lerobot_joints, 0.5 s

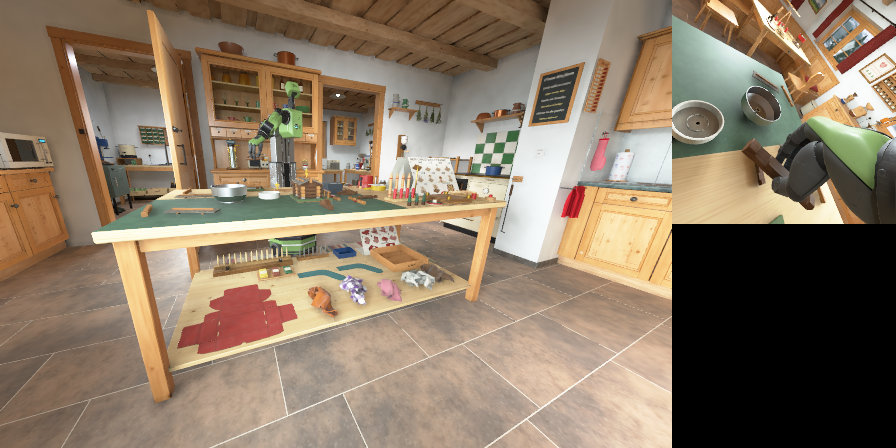R joints 38 46 46 -76 43, 461 -680 998, -21 -6 -98, 27 -96 0, 15, tips 15 30 124, 25 60 125, 7 60 125, -10 43 56. Torso joints 810. Base. Camera 1817 -1523 988, -60 75 -27, 78 63 2
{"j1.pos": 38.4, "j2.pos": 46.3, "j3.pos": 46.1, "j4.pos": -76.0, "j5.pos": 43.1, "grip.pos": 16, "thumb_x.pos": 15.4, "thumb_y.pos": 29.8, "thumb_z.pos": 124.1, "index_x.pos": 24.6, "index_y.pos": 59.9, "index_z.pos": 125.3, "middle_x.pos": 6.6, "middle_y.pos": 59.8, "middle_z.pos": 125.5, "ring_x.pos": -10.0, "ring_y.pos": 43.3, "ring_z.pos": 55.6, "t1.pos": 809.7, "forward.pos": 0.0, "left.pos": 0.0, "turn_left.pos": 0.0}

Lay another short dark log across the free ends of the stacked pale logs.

{"j1.pos": 38.4, "j2.pos": 46.2, "j3.pos": 46.2, "j4.pos": -76.0, "j5.pos": 43.0, "grip.pos": 0, "thumb_x.pos": 16.8, "thumb_y.pos": 45.6, "thumb_z.pos": 119.2, "index_x.pos": 22.8, "index_y.pos": 52.9, "index_z.pos": 123.3, "middle_x.pos": 6.0, "middle_y.pos": 51.7, "middle_z.pos": 122.1, "ring_x.pos": -10.0, "ring_y.pos": 42.8, "ring_z.pos": 56.0, "t1.pos": 809.7, "forward.pos": 18.8, "left.pos": -1.2, "turn_left.pos": -6.9}
